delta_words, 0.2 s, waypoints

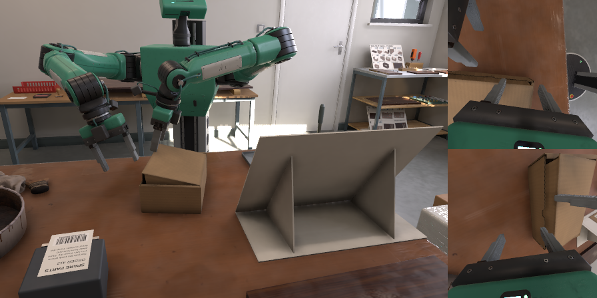R -276 360 808, 35 93 -5, 93 -35 5, 78. L -192 339 914, -28 96 9, 7 -7 99, 71. Base. Camera 1246, 1 37 93, 100 -2 0

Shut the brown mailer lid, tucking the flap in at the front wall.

R left 18 up 19 near 14 tipnear 10 ccw 10 tipleft 8 close 4 L left 3 down 15 tipaway 1 tipright 4 B500500500
